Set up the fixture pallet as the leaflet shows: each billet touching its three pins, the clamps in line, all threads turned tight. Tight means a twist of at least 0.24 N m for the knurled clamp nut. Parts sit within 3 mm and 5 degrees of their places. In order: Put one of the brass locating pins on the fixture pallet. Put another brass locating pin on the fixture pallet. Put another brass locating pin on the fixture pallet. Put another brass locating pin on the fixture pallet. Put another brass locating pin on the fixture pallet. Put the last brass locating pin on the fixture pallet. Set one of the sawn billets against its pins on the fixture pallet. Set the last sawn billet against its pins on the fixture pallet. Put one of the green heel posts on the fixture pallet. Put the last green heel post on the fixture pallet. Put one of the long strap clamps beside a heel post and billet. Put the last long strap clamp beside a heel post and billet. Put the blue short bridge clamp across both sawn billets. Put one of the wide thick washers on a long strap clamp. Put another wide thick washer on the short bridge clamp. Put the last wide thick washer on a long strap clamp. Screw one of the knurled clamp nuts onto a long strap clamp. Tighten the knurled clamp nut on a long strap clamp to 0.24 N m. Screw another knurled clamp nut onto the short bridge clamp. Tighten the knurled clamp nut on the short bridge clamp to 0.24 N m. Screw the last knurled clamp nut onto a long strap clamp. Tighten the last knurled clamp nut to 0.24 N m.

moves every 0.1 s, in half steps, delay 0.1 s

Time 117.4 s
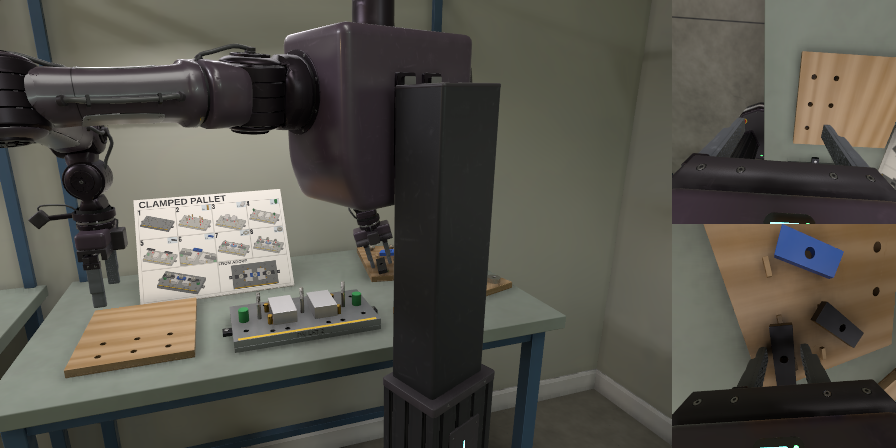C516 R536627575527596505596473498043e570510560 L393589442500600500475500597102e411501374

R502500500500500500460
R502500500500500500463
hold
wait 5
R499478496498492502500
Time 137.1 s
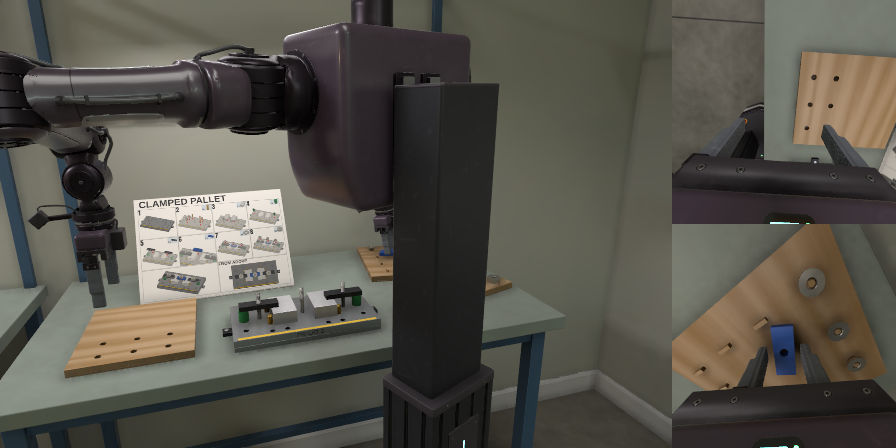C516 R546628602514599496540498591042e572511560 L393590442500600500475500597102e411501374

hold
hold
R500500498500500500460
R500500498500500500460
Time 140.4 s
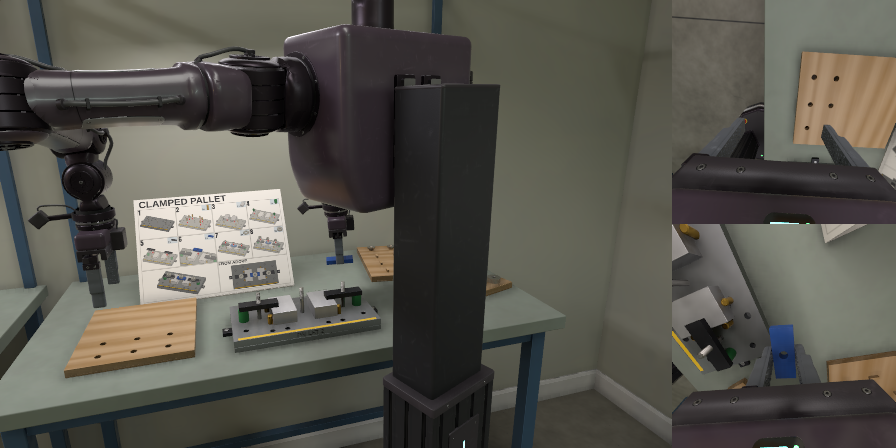C516 R501609530505600499495502600028e553505561 L393590442500600500475500597102e411502374

R447484411501484504500
R447484411499486504500
R448484413499486504500
R451490419501484504500
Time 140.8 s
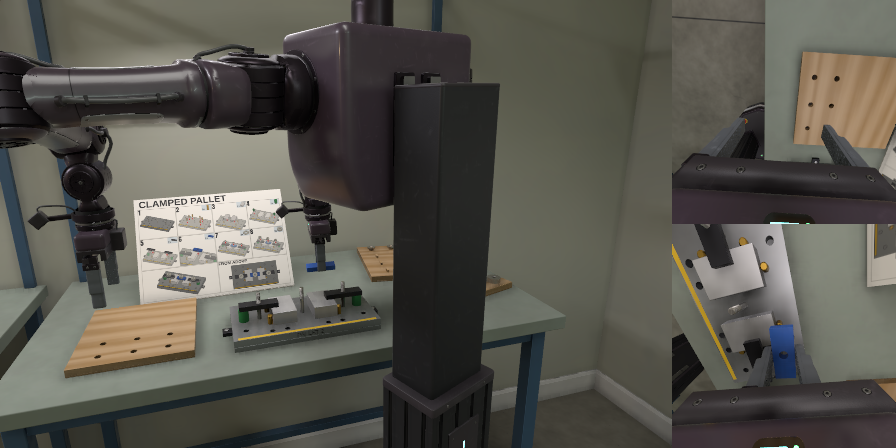C516 R488605510502600499484501599028e534507556 L393590442500600500475500597102e411501374

R458496430501486504500e422498462
R473512453501490504500e439490466
R489526478500492502500e467498481
R498520492498494502500e490504494
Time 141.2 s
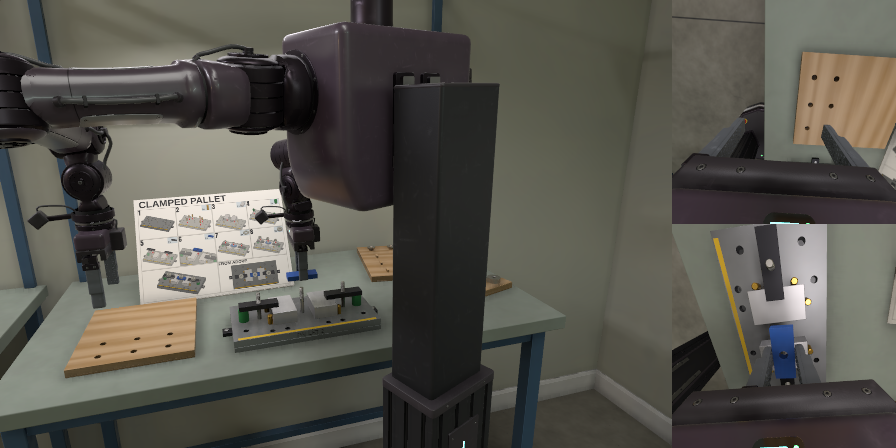C516 R480607497500600501474500597028e521507549 L393590442500600500475500597102e411501374

hold
hold
hold
R502498500498500500500
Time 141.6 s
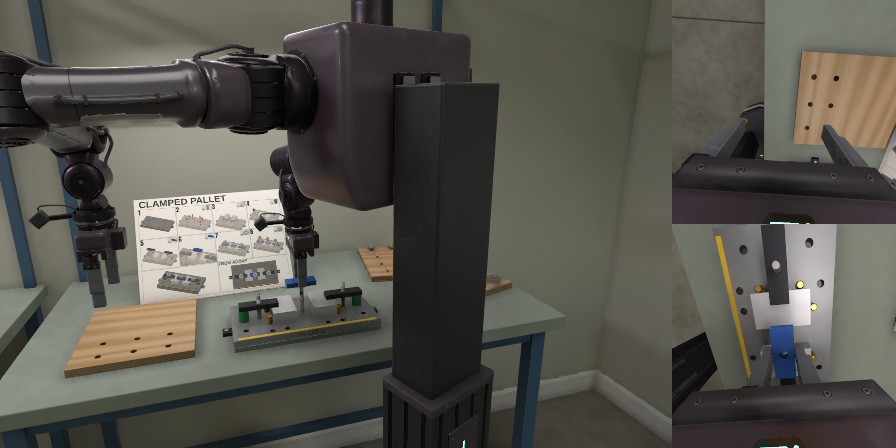C516 R480609497500600500473500596028e521507549 L393589443500600500475500597102e411501374

R504500499496500499500
R504500501496500499500
R504502501496500499500
R504508501
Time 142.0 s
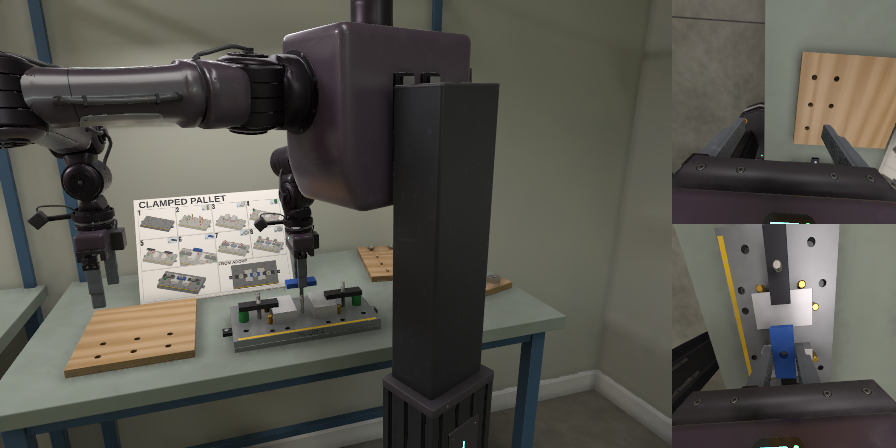C516 R480609497500600497472503596028e522508550 L393590442500600500475500597102e411501374

R504516501
R504526499
R504536499
R502536500
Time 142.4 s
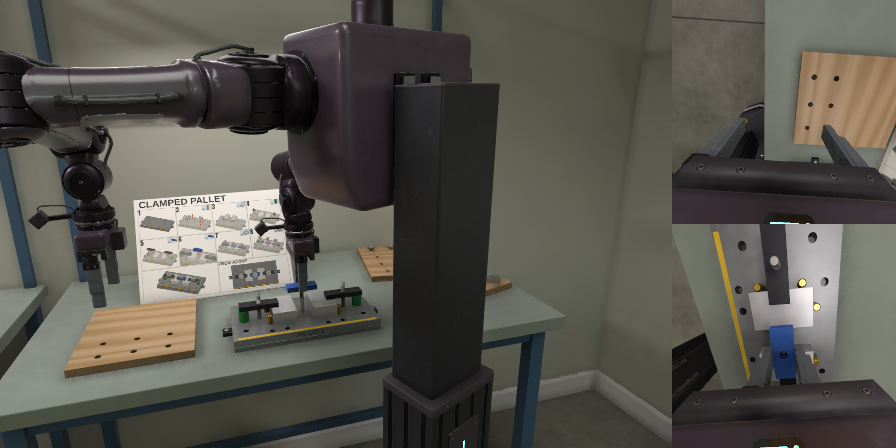C516 R480614497501600496472504596028e522511549 L393589442500600500475500597102e411501374

R502530500
R504516499
R504502499500500502500
hold
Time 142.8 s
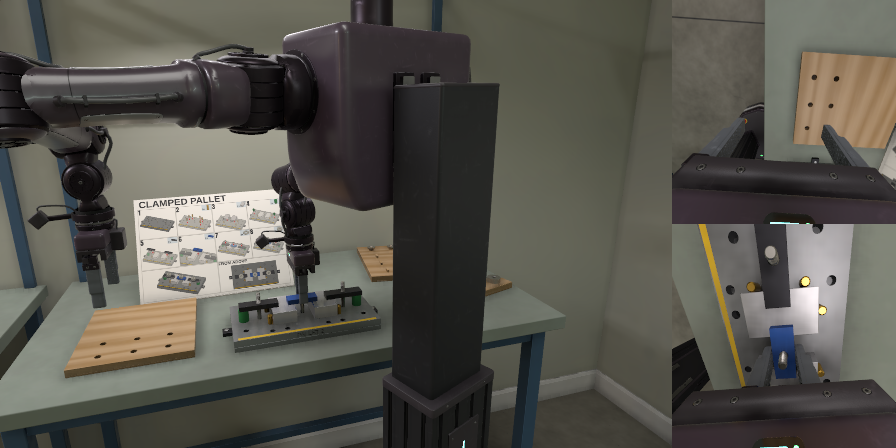C516 R480620497501600496472504596028e522514549 L393590442500600500475500597102e411501374

hold
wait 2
R502498502500500500514
hold
R502498500
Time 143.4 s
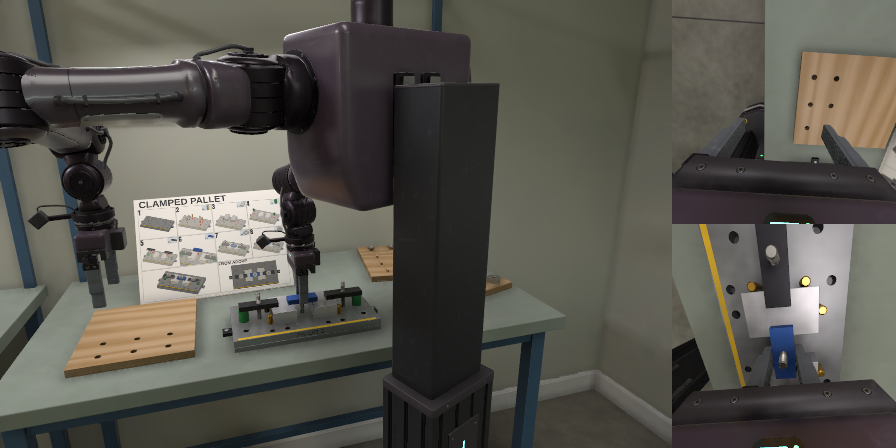C516 R480620497500600496472504596028e522514549 L393590442500600500475500597102e411501374

hold
hold
hold
R504486499
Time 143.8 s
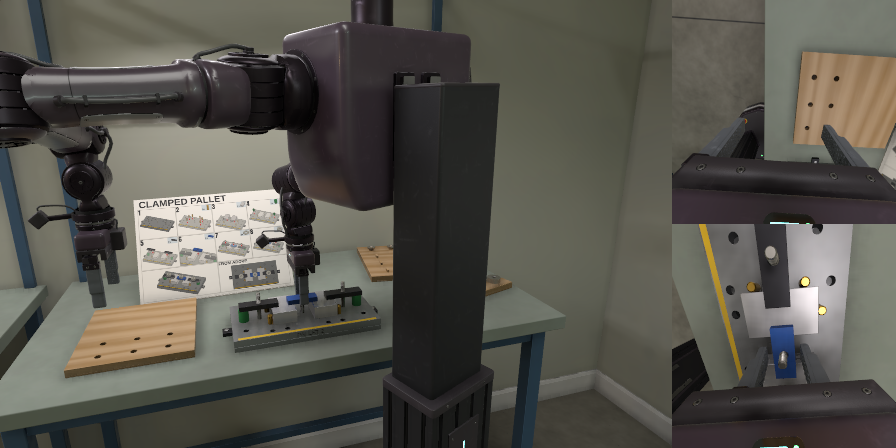C516 R480620497500600496472504596042e522514549 L393589442500600500475500597102e411501374

R504464501
R507444513
R515436531
R527448556
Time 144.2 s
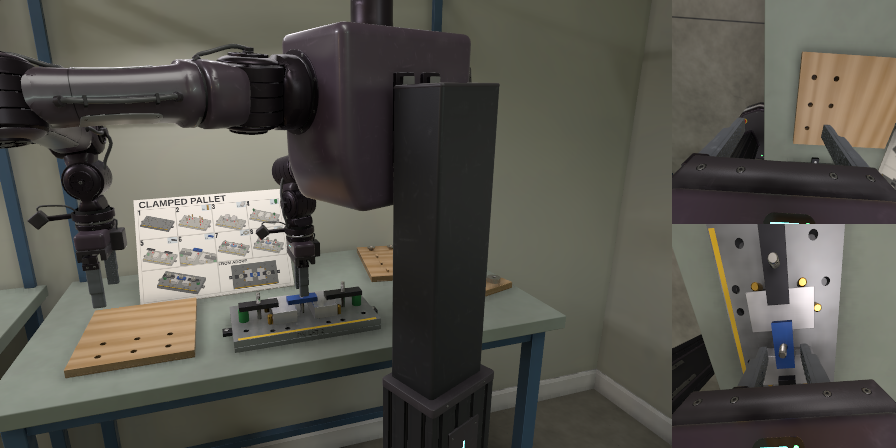C516 R481611499500600496472503596042e526507552 L393590442500600500475500597102e411501374

R538474580
R543494593502500500500
R544502595
R542504595e572480519
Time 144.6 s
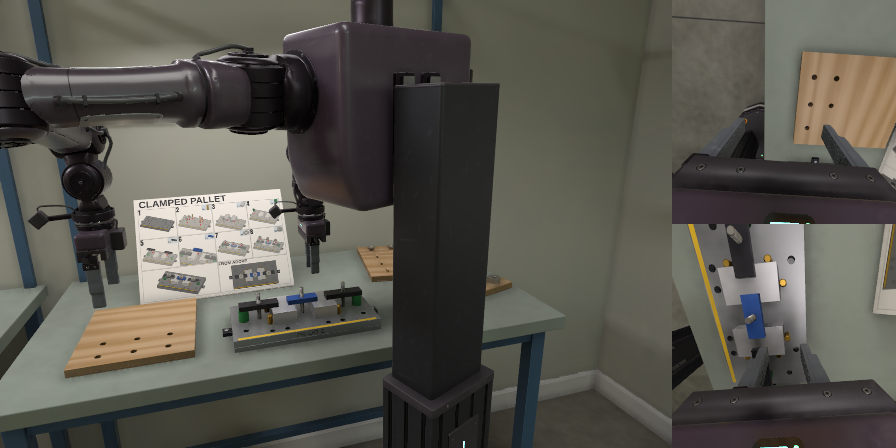C516 R488606517500600497472503596042e542502559 L393589442500600500475500597102e411501374

R544506595
R543504593
R543504593
R544504595502500500500
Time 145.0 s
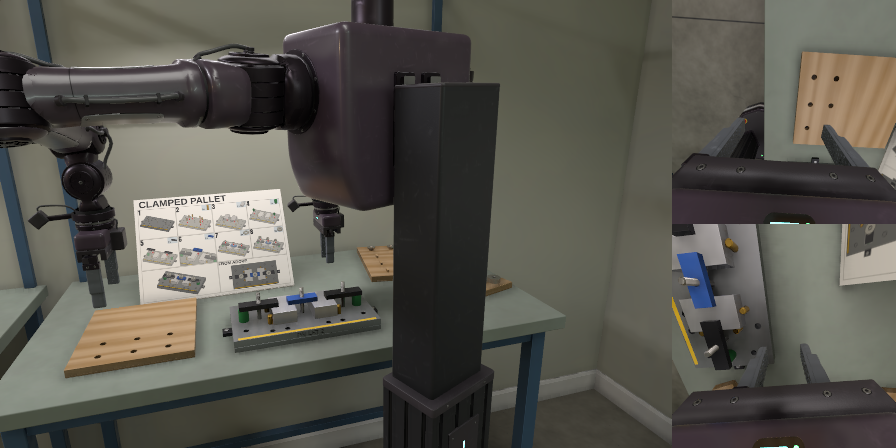C516 R497607538500600497472503596042e558498561 L393590442500600500475500597102e411501374

R544504595
R542504595e551506499
R542504595502500502500e544510496
R546504594
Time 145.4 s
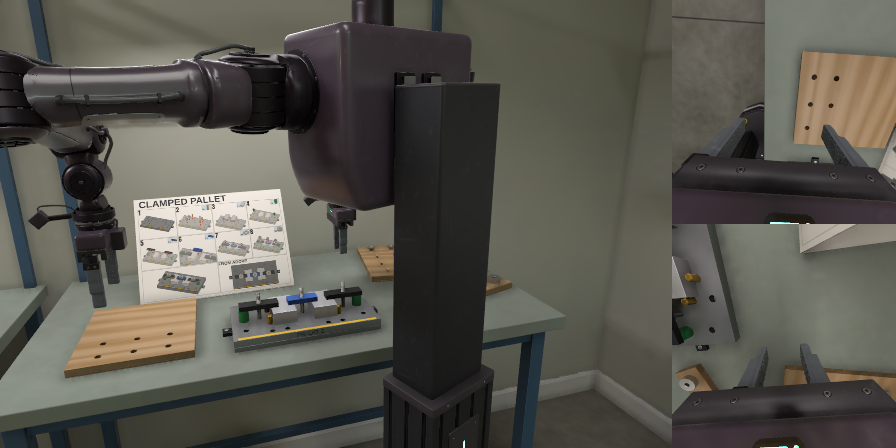C516 R506608559500600498472502596042e570499561 L393590442500600500475500597102e411501374

R544502595
R542504595
R541504593
R543504593
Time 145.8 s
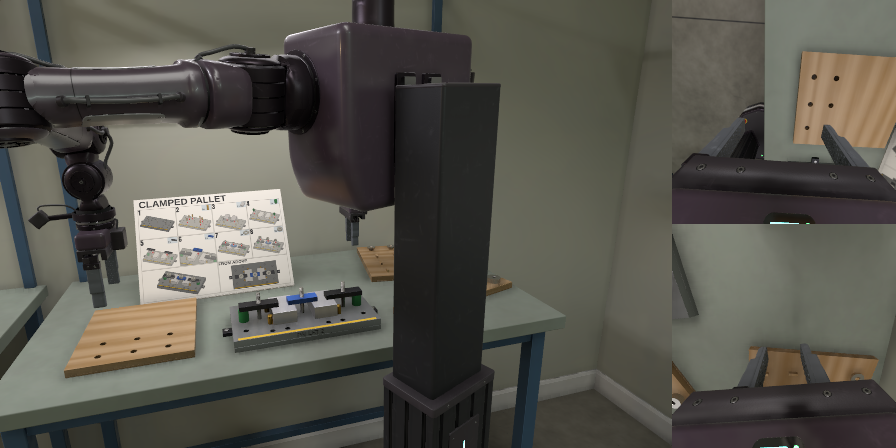C516 R515609580500600498472502596042e574499560 L393589442500600500475500597102e411501374

R543504593
R541504593502500500500
R544504595e476522503
R540506589e470524503 Le497498505
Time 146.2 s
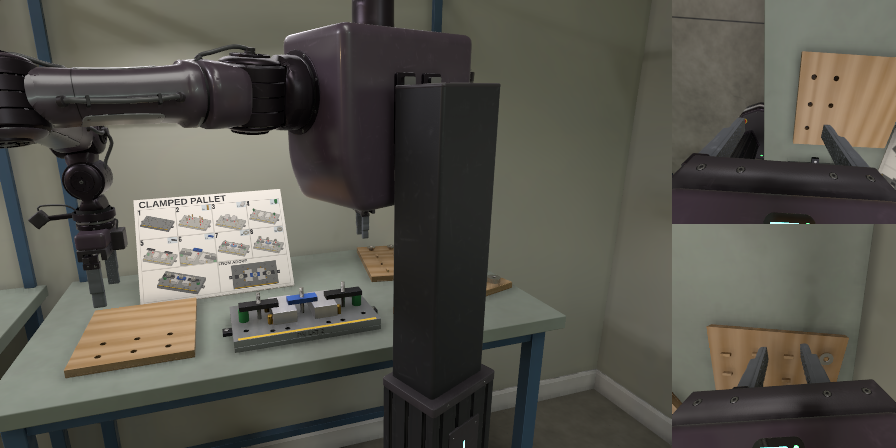C516 R524610601500600499472501596042e572501561 L393589442500600500475500597102e411502374

R539508582502502500500
R528516563
R518532535502500500500
R507526515
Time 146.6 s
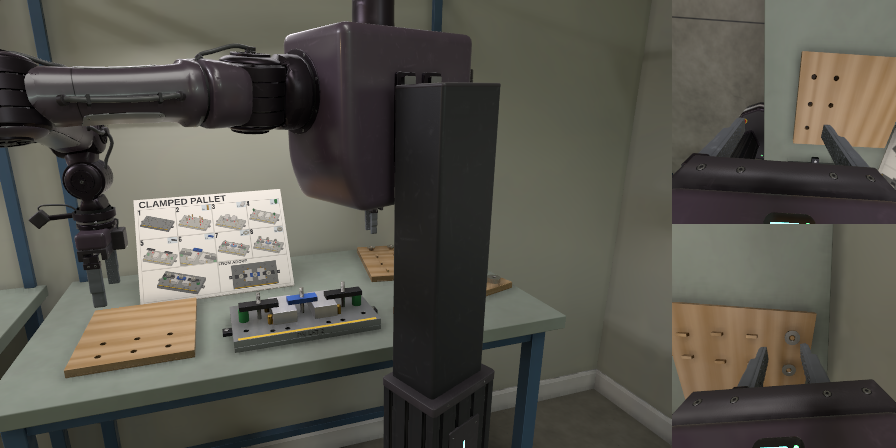C516 R532614618500600499473501596042e563507561 L393589442500600500475500597102e411501374

R504512501
hold
hold
hold
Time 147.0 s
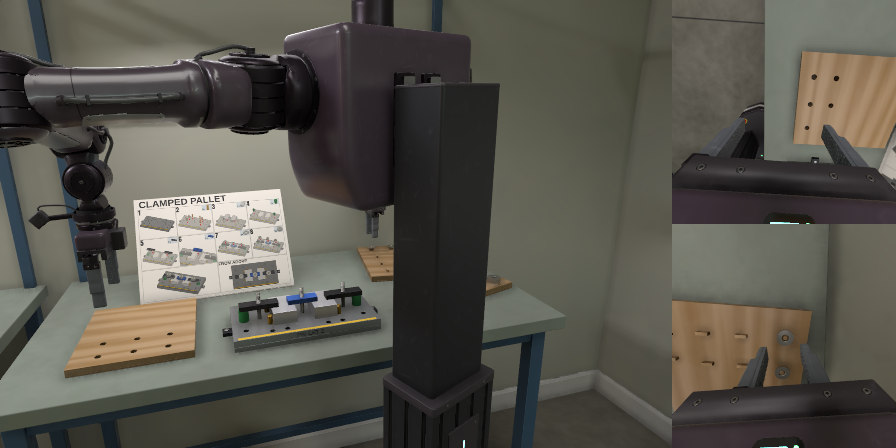C516 R532617619500600500473500596042e563508561 L393589442500600500475500597102e411501374

R500524500
R496548501
R495552497
R498542498
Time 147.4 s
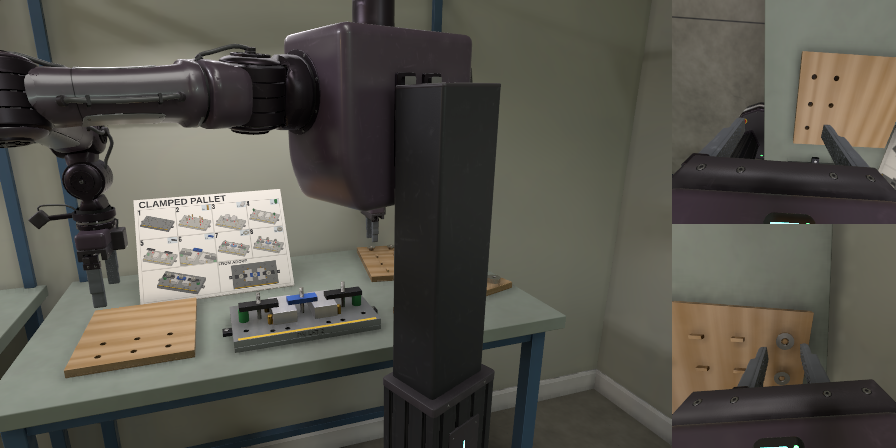C516 R531624619500600500473501596042e557515560 L393589442500600500475500597102e411501374

R502524498
hold
hold
R502496498502500502460
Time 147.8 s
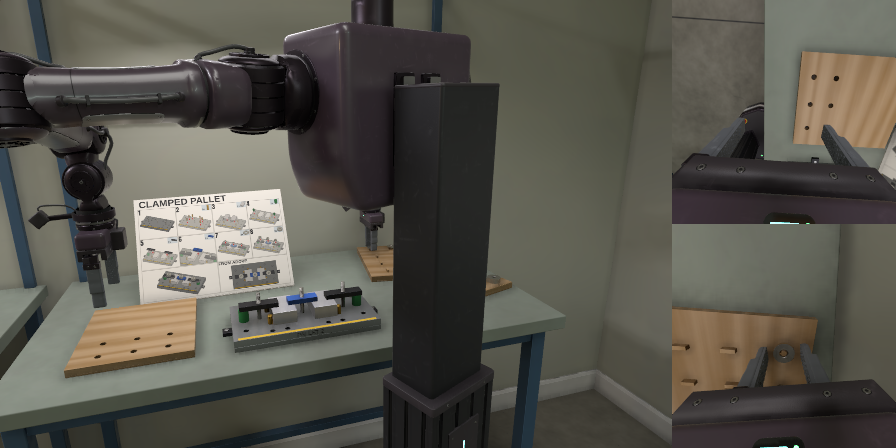C516 R531628619500600500473500596042e556518559 L393589442500600500475500597102e411501374

R502498498500500502460
R502498498500500500460
hold
R502498498500500500465
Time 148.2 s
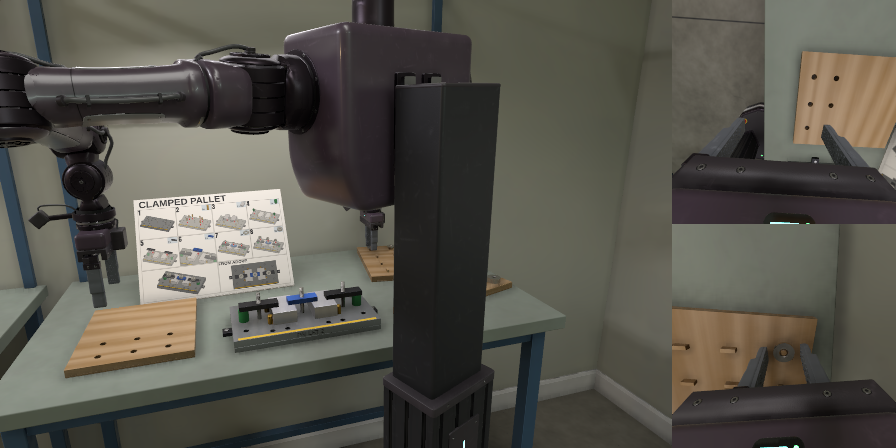C516 R531628619500600500473500596028e556517559 L393589442500600500475500597102e411501374

hold
hold
hold
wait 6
R503498495
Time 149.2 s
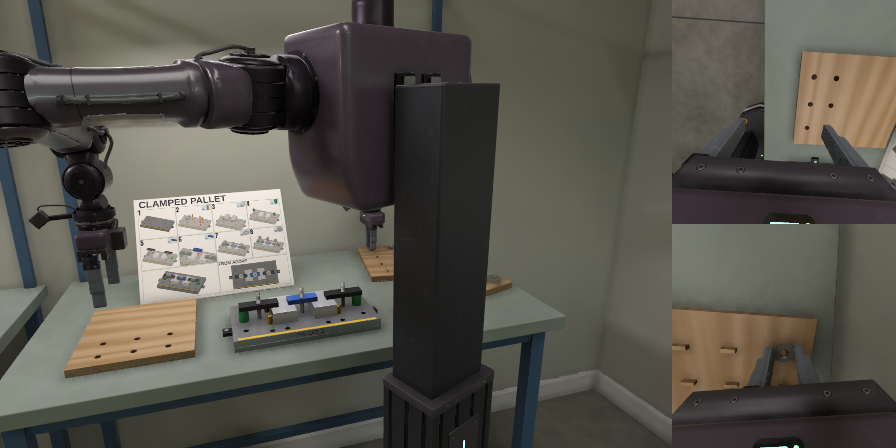C516 R531628619500600500473500596027e556517559 L393589442500600500475500597102e411501374

hold
hold
hold
R502486498
R501472496
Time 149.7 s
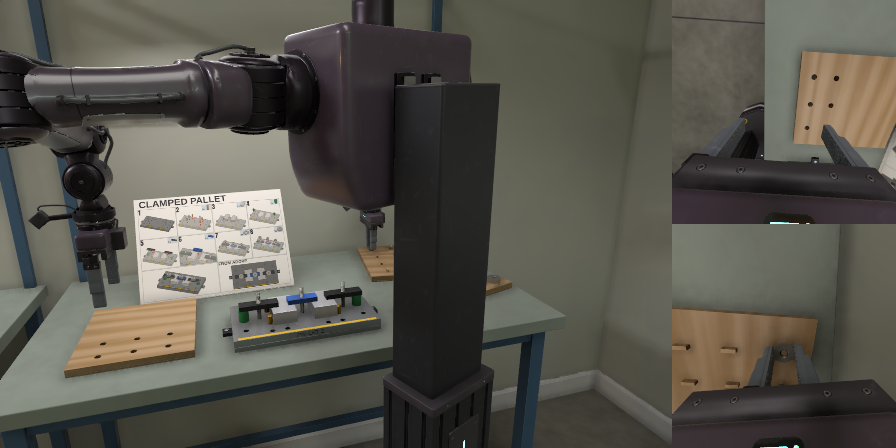C516 R531628619500600500473500596027e557516559 L393589442500600500475500597102e411501374

R495458485
R486452466
R470462439
R455478416
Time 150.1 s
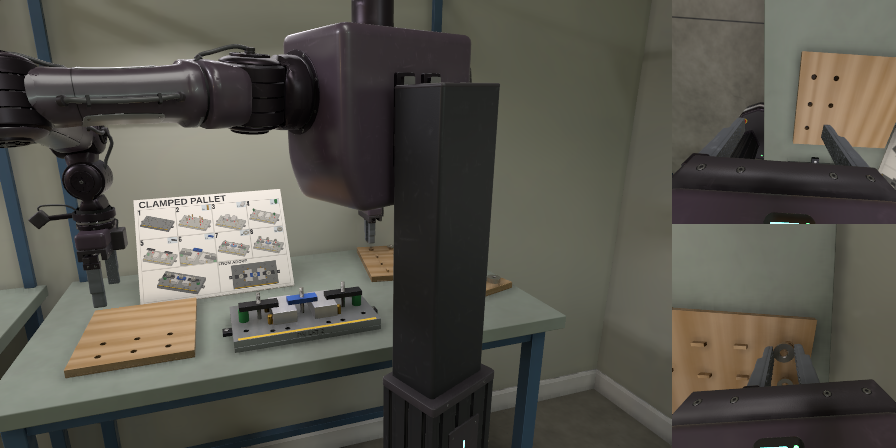C516 R529619614500600500473499596027e566508561 L393589442500600500475500597102e411501374

R446486405
R444486406
R446488403
R446488403
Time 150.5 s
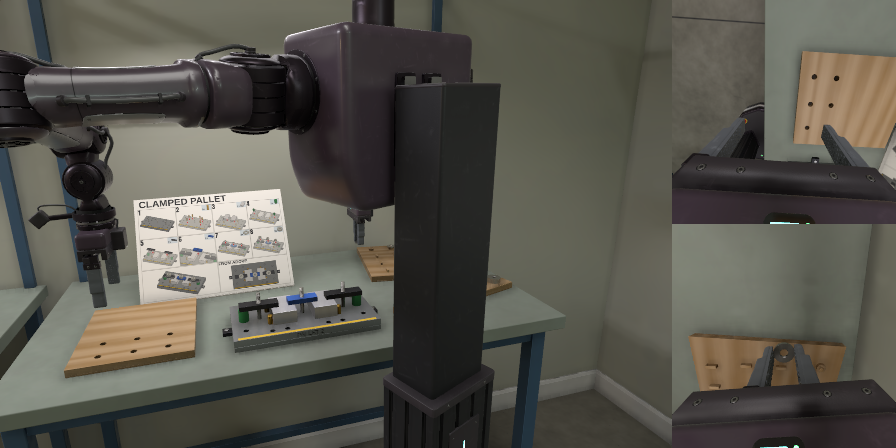C516 R516616594500600500473500596027e570505561 L393589442500600500475500597102e411501374

R446488405
R448488405
R446488403e462498502
R446488403
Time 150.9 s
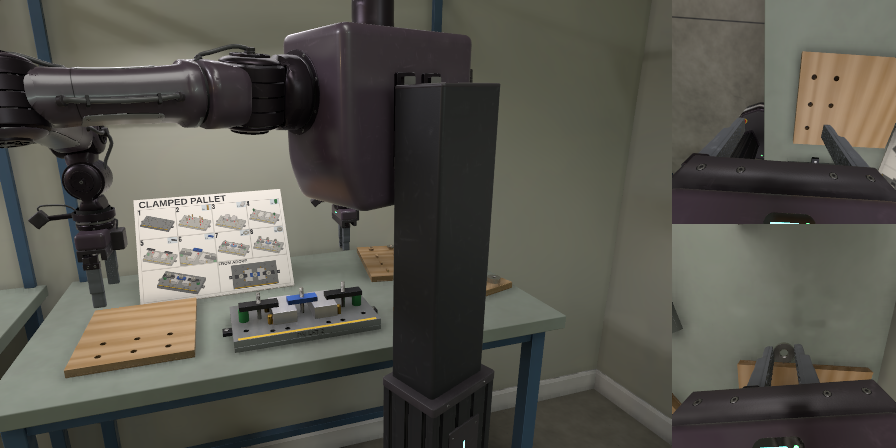C516 R504614573500600500473500596027e565505561 L393589442500600500475500597102e411501374

R446488405
R448488405
R448488405
R446488405
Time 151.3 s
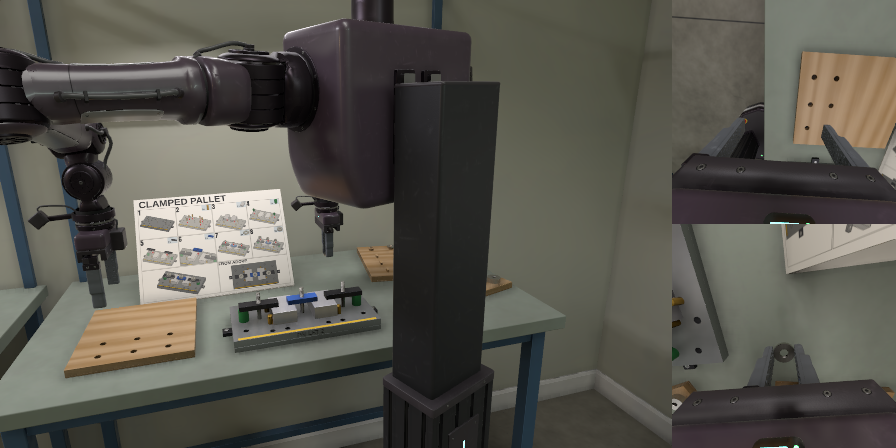C516 R492611552500600500473500596027e554506561 L393590442500600500475500597102e411500374

R446488403
R446488405e423506484
R448488405
R448486405
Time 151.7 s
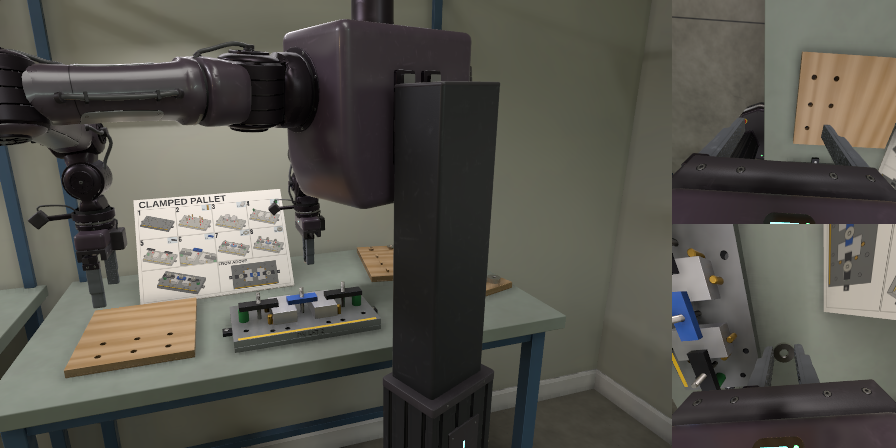C516 R479609531500600500473500596027e538508557 L393590442500600500475500597102e411501374

R446486405
R448488405
R448488405e413496450
R449488407e411484442
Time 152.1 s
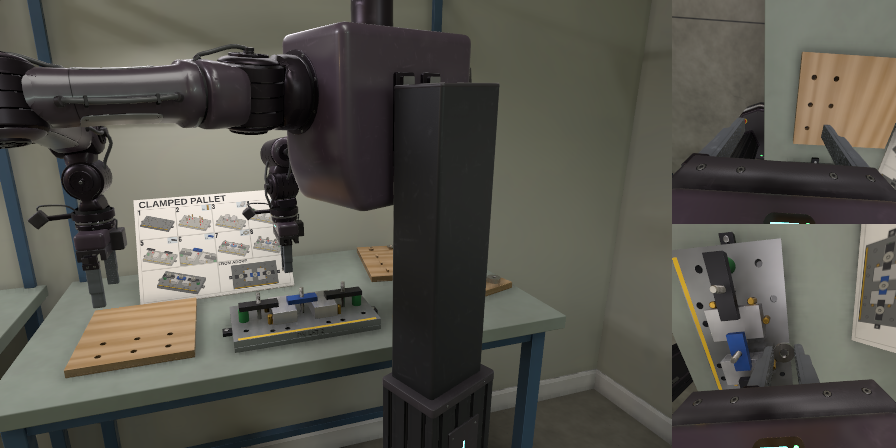C516 R467606510500600500473500596027e520510548 L393589442500600500475500597102e411501374

R450490413e421488440
R456498422e436506441
R472514447
R488528474
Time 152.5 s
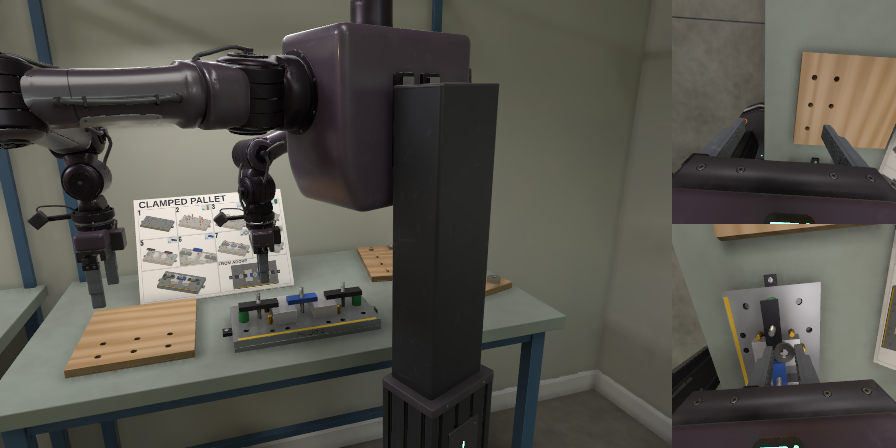C516 R456606492500600500473500596027e506510537 L393589442500600500475500597102e411501374

R498520492
hold
hold
hold
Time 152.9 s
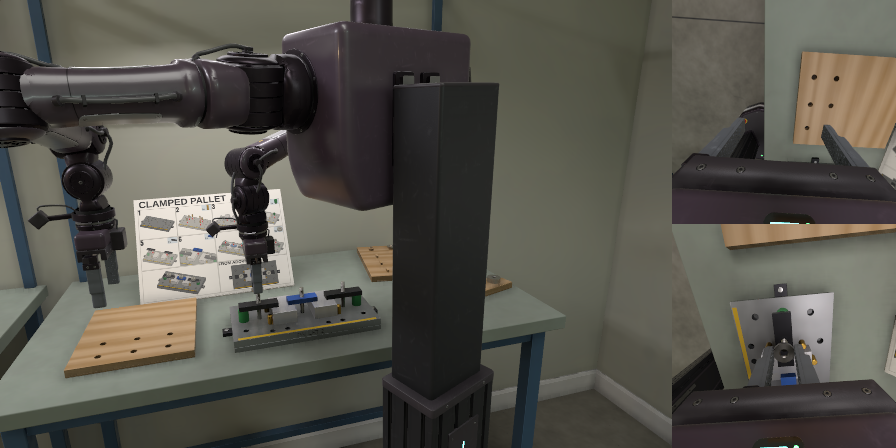C516 R455609490500600500473500596027e505511535 L393589442500600500475500597102e410501374

R502502500
R502504500
R504508501
R504514501
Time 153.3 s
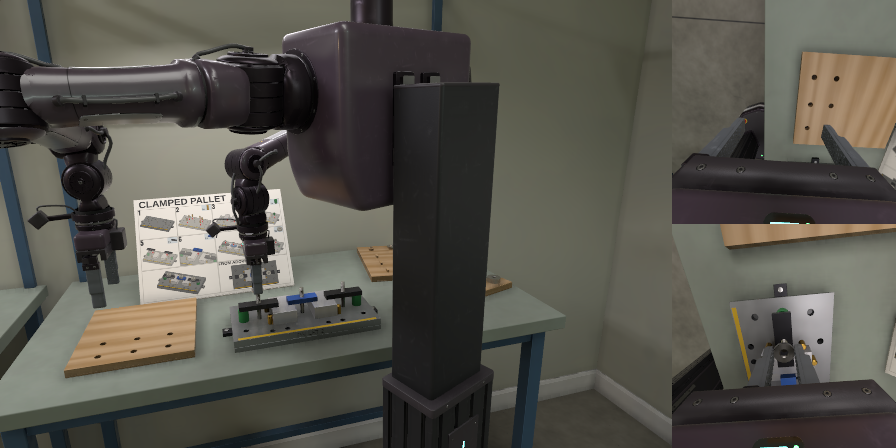C516 R455610490500600500473500596027e505512535 L393590442500600500475500597102e411501374

R504520501
R504524499
R502524500
R502522500
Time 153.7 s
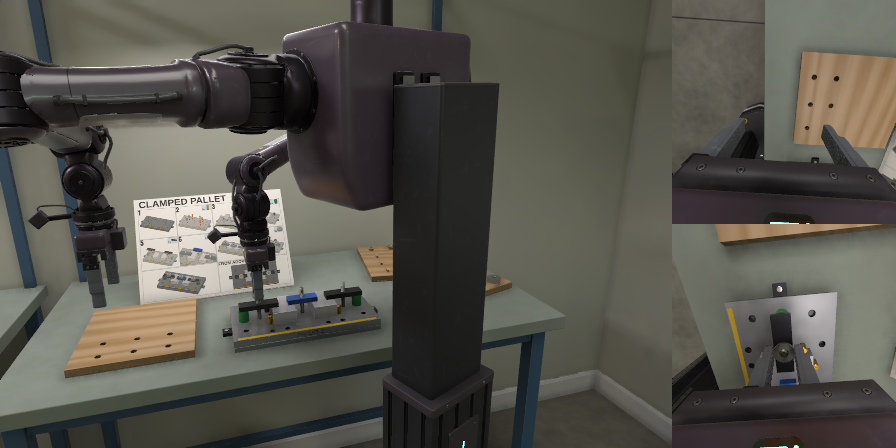C516 R455615490500600500473500596027e505515534 L393589442500600500475500597102e410501374

R504512499
hold
hold
hold
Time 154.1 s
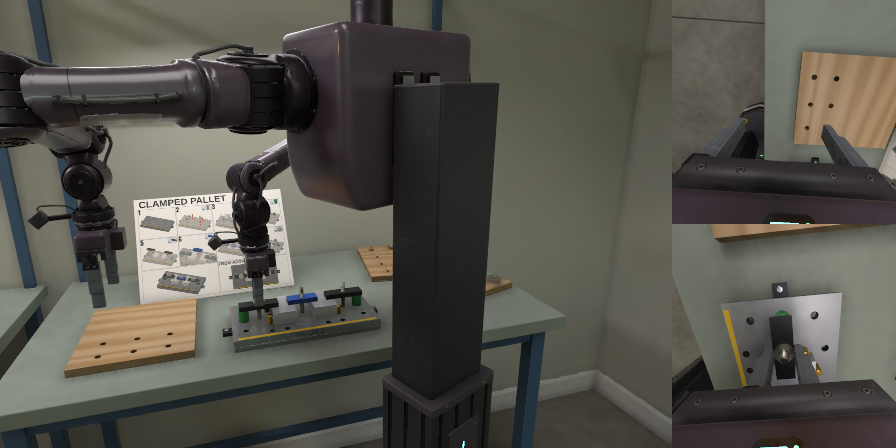C516 R455617490500600500473500596027e505516534 L393590442500600500475500597102e410501374

hold
R502500502
hold
hold
R504500501500500500514
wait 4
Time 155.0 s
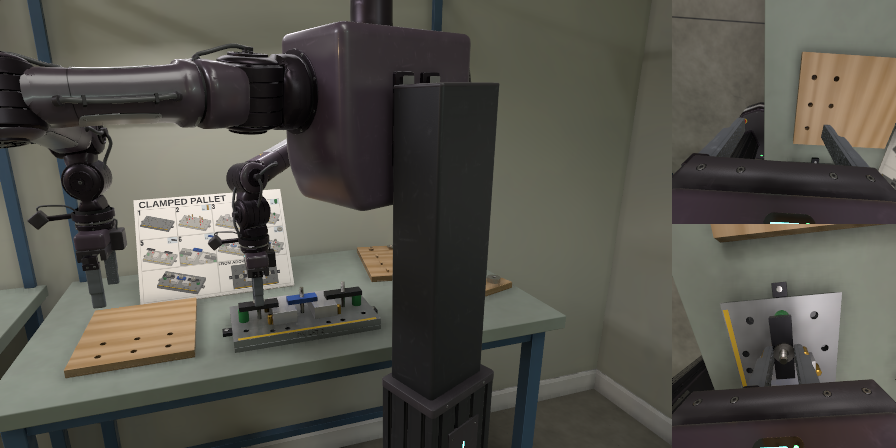C516 R455617490500600500473500596040e505516534 L393590442500600500475500597102e410501374

hold
R502494500
R504476501
R508458508500502500500
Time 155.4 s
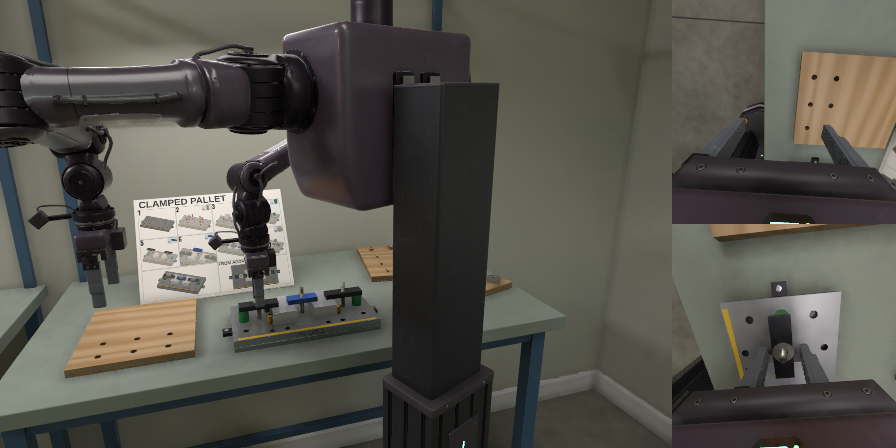C516 R455615490500600500473500596041e505515535 L393590442500600500475500597102e410501374

R525460531500504500500
R543474554500506500500
R555488572500506500500
R561496583500506500500
